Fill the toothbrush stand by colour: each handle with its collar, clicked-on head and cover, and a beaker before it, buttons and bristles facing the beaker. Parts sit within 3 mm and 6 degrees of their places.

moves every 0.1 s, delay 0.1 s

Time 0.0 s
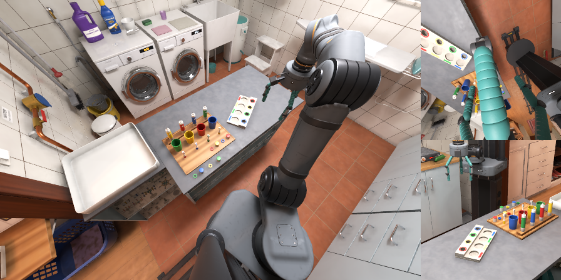C561 R577625365500600500583500443128e563549307

hold
R500497500
R500490500e500491500
R500482500e500482500
R500478500e500478500
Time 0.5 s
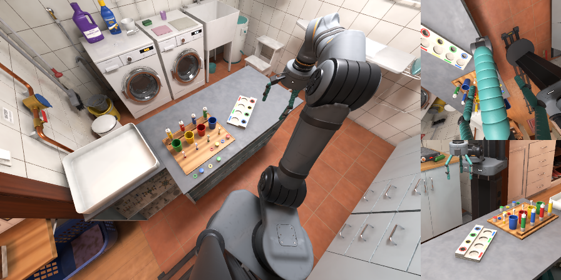C561 R577625365500600500583500444128e563549307

R500480500e500479500
R500485500e500482500
R500493500e500490500
hold
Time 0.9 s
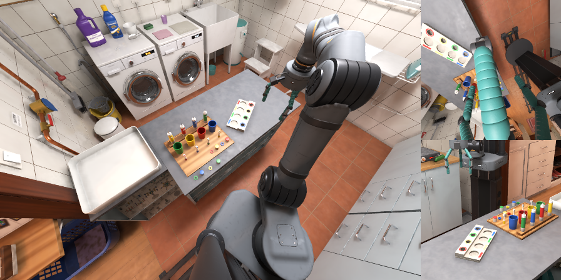C561 R577625365500600500583500444128e563550307

hold
hold
hold
R497510506
R493523514500499500493
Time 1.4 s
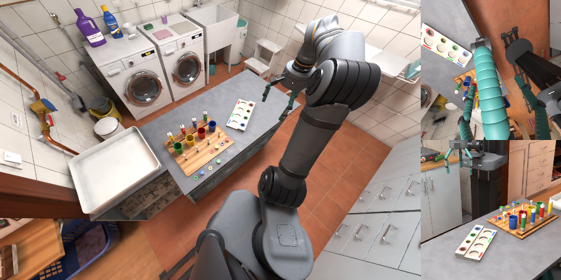C561 R577626365500600500582500443128e563550308

R489538522500498500500
R486547527500497500480
R485552528501496500500
R485553529501495500477
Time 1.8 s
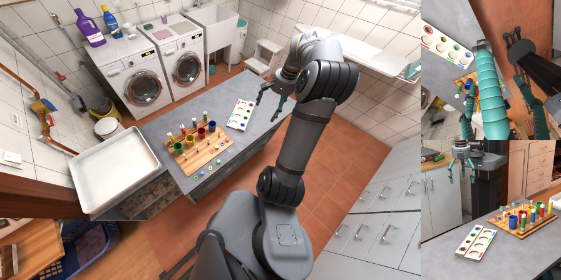C561 R573640373500600499584499446117e562555316

R486553529501494500500
R486554529502494500489
R486554529502494500500
R487553527502494500500
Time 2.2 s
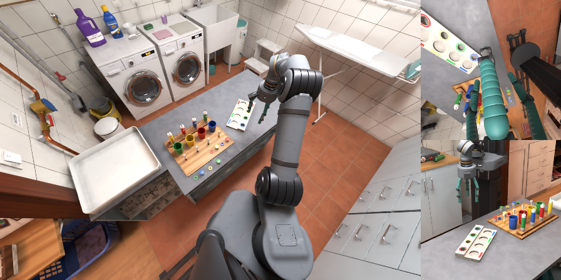C561 R566664385500600498588499453091e560569330

R488550525502495500500
R491545522502497500500
R493537517502498500500
R495530513
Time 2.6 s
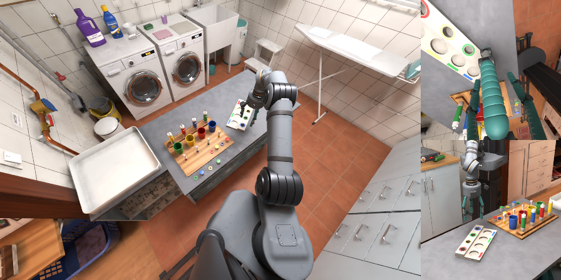C561 R561687395500600499591499459090e557593341

R497521509
R499514506
R500506504
hold
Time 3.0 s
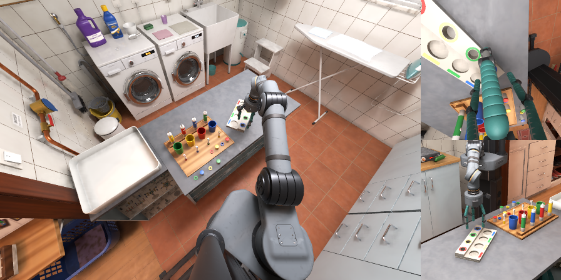C561 R559695398500600500591500460090e557600343

hold
R500500500
hold
hold
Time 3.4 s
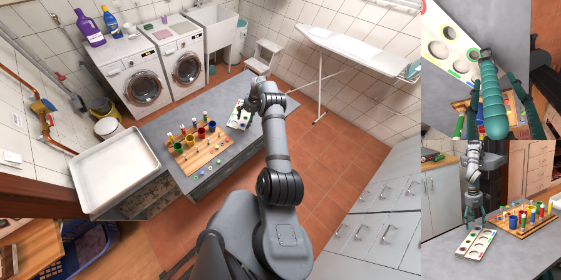C561 R559696399500600500591500460090e557600343

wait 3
R500506499
R501512498
R501516499
R500516500
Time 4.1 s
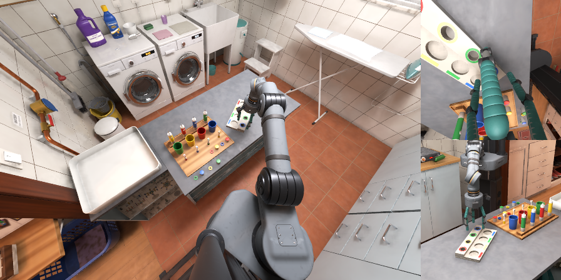C561 R559698398500600500591500460090e557601343

R500513501
R500509500
R500504500500500500500
hold
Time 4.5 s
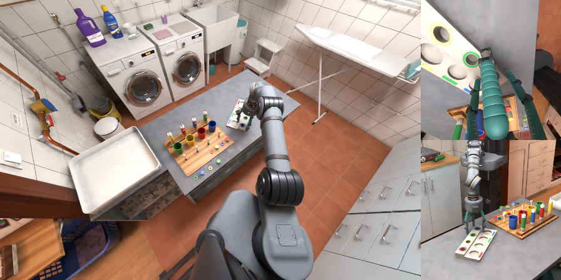C561 R559704398500600500591500460090e557606344

hold
R500500500500500500474
hold
hold
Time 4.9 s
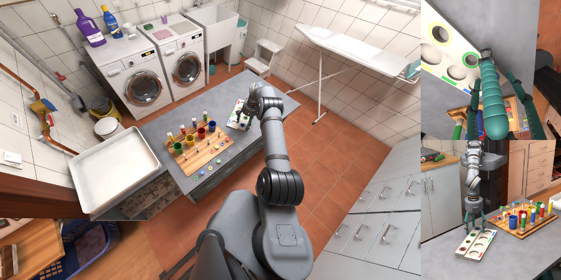C561 R559704398500600500591500460087e557606344

hold
hold
hold
hold
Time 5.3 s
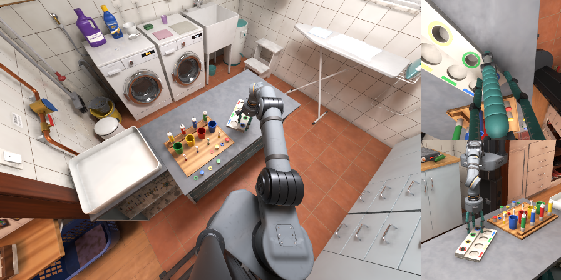C561 R559704398500600500591500460072e557606344

R500500500500500500492
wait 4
R498500499500502500500
R495500497500505500500
R491500494500509500500
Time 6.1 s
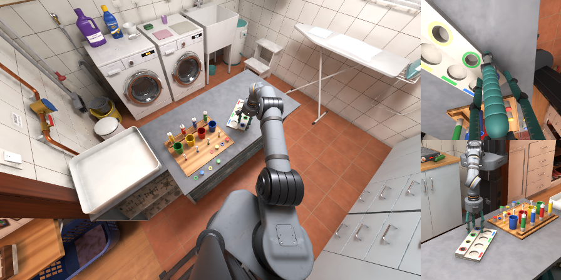C561 R559704398500600500591500460071e557606344

R487500490500513500500
R485500490500515500500
R484500490500514500500
R484500491500514500500
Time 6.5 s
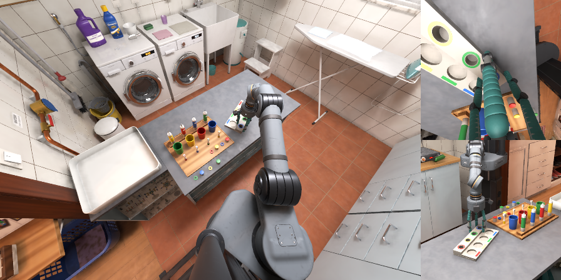C561 R556704395500600500585500447071e554601343

R485500490500514500500
R485500490500514501500
R486500491500513501500
R487500492500511501500
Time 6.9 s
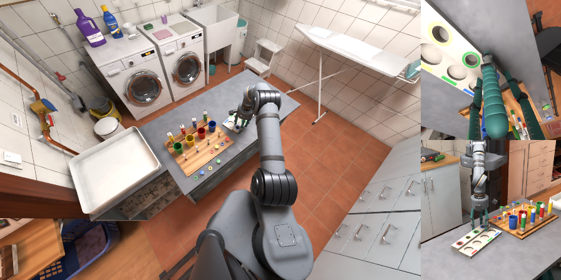C561 R550704391500600500573500432071e548595342

R490500494500508501500
R494500497500505501500
R496500498
hold
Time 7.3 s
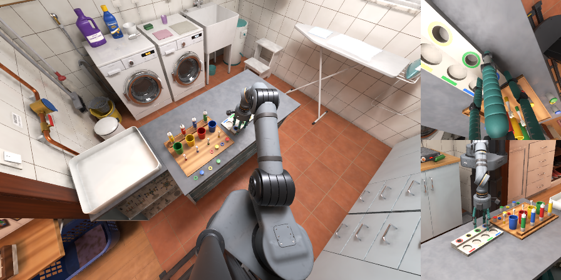C561 R547704389501600500568500427071e547594342

hold
R500500500500500500500
hold
hold
hold
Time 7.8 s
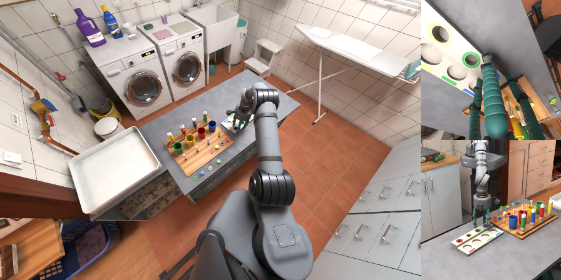C561 R547704389500600500568500427071e547594342

R500500500500500500516
hold
hold
hold
hold
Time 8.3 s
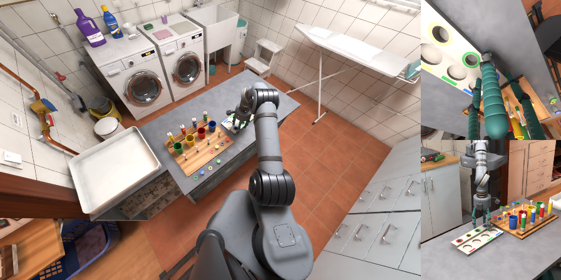C561 R547704389500600500568500427083e547594342

hold
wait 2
R499490499500503500500
R498478498
R498466499
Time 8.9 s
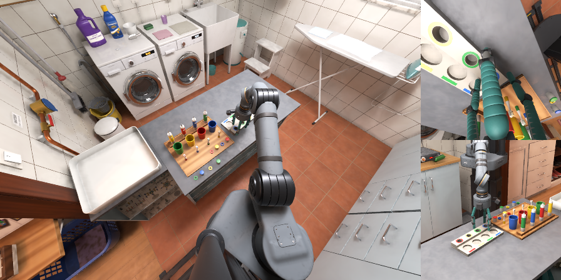C561 R547701389500600500566500425087e547590340

R499459499
R500455499499500501500
R500454500
R501457500
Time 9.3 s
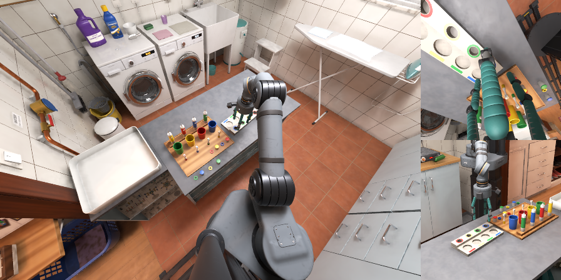C561 R547683389500600501566501425087e547579336

R500462500
R500470500
R500479500
R501489500
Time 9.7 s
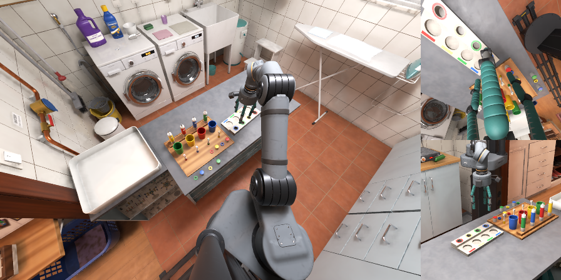C561 R547669389499600500566501425087e548574333

hold
hold
hold
B504499500
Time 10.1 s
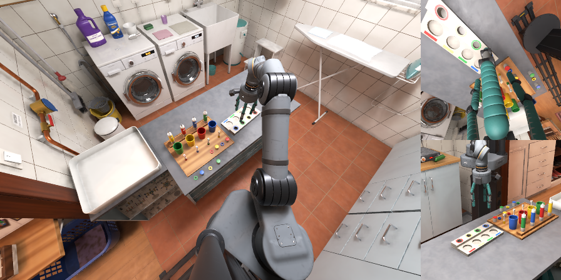C561 R547666389500600500566500425087e548573333

B515496500
B530491500
B543487500
B551485500
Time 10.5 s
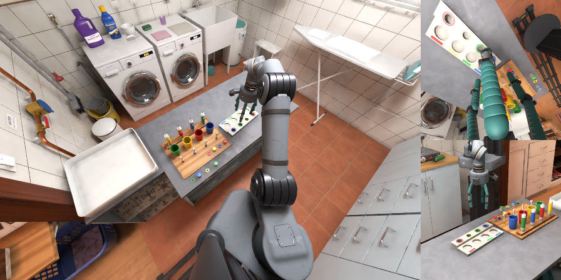C560 R547666389500600500566500425087e547573332

B552484500
B546486500
R498499499 B535490500
B520494500
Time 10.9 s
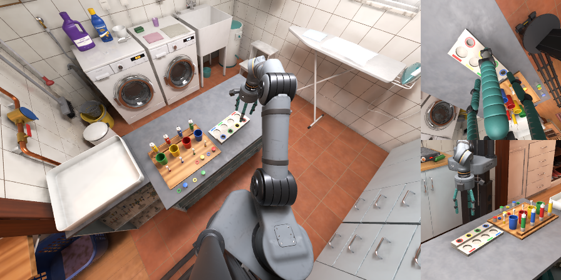C561 R547667389499600500566500425087e547573332

B506498502
B498500509
B498500520
B500501532
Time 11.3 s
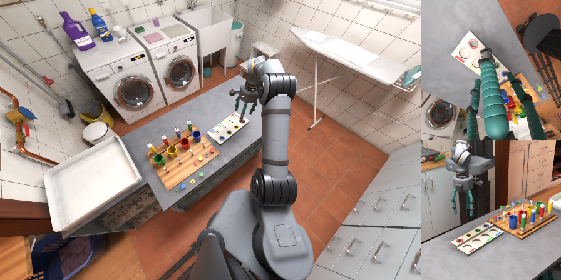C560 R547666389499600500566500425087e548573334

B501500542
B500499552
B500500560
B500500567
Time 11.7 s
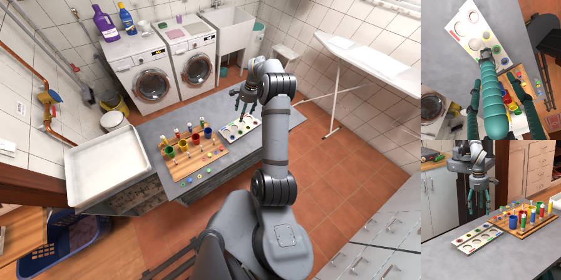C561 R547667389499600500566500425087e550573333

B500500573
B500500577
B500500579
B500500579
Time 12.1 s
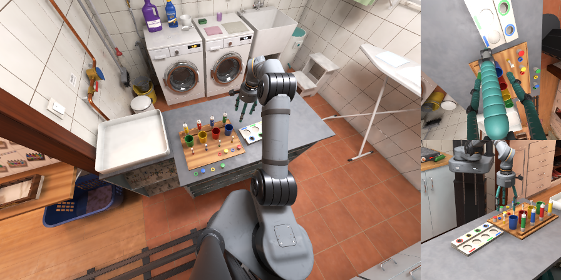C561 R547667389500600500566500425087e551573333

B500500578
B500500575
B500500571
B500500565
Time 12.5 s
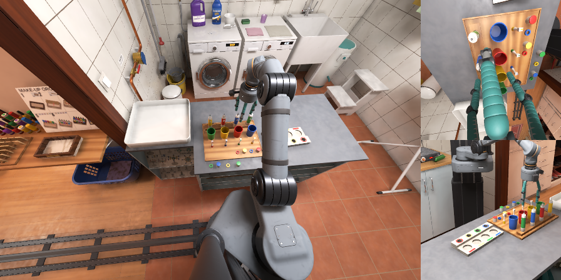C561 R547666389500600500566500425087e551573333

B500500558
B500500549
B500500539
B500500529
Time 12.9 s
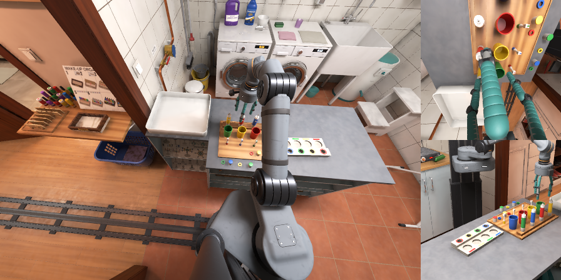C561 R547666389500600500566500425087e549573333

B500500518
hold
hold
R500501500500500500495 B500500500
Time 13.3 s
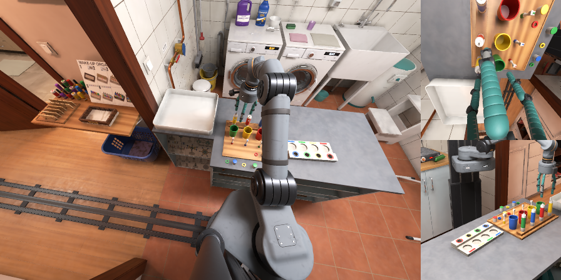C561 R547666389500600500566500425087e548573333

R495508497
R489517493500500500479
R485525489
R485528488500501500500
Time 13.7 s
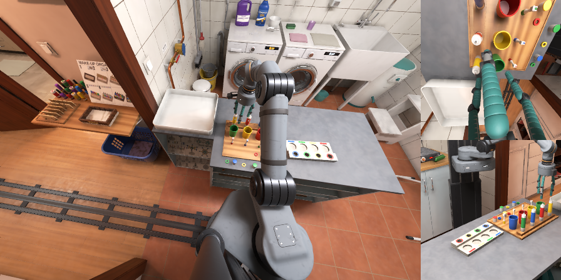C561 R544671387500600500566500425075e546573333

R486525489
R489520492
R492514494
R495509496
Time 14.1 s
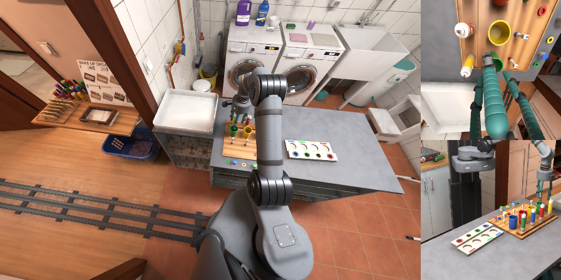C561 R539682383500600500565500424065e542575333

R498504498
hold
R500500500
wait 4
R498504497
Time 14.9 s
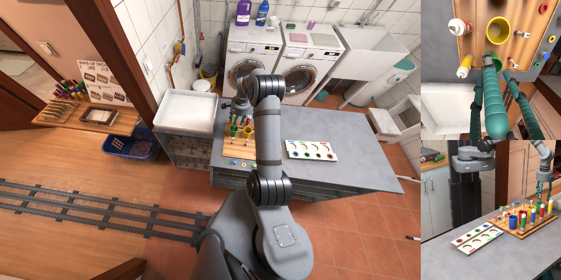C561 R538683382500600500565500424065e541575334

R497508494
R498514494
R499517498
R500519500
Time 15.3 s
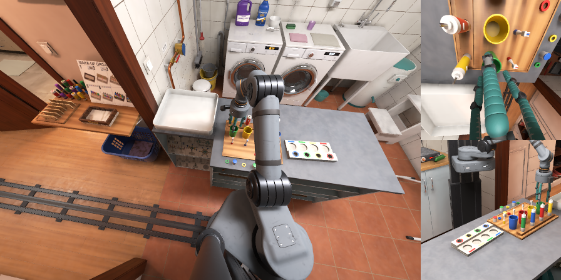C561 R537687380500600500565500424065e540576334

R500517500
R500510500
R500503500
R500500500
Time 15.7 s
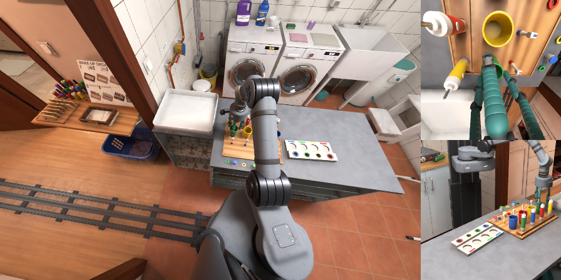C561 R537693380500600499565500424065e540580336

R500500500500500499484
hold
R499500500500500500500
hold
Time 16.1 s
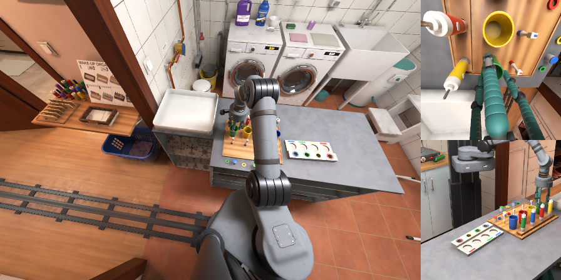C561 R537693380501600500565499424055e540580336

hold
hold
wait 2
R500487500
R500473500
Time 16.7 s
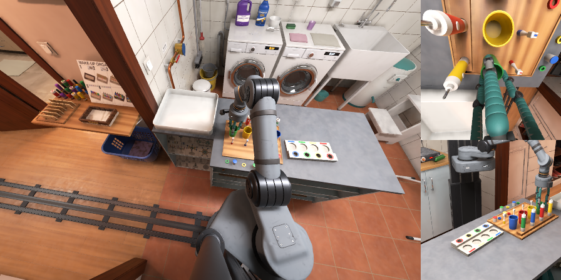C561 R537693380500600500565500424052e540580336

R501463499
R503460498
R514463496
R527469493
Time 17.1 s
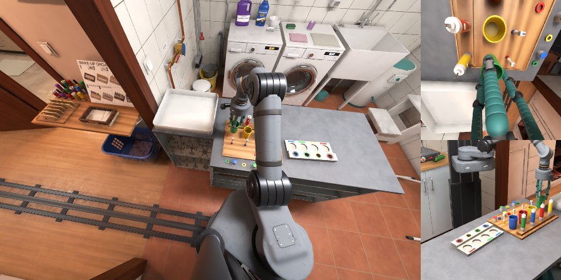C561 R537679380500600500565500424052e540571331

R543476489
R555481486
R560487485
R561492485
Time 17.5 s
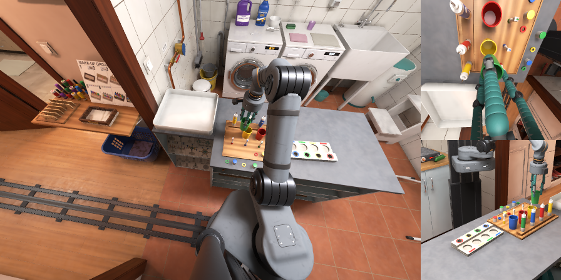C561 R554668376500600500565500424052e551563325

R561496486
R561499486
R561502485
R561504485
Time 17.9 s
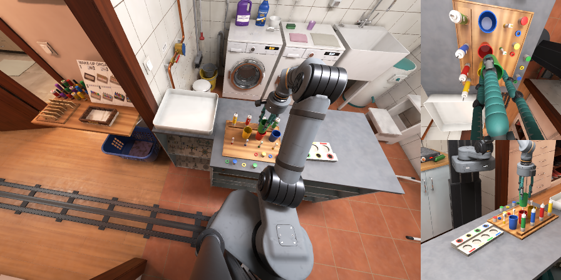C561 R580666370500600500565500424052e567560321

R561506486
R561509487
R561512487
R560514487
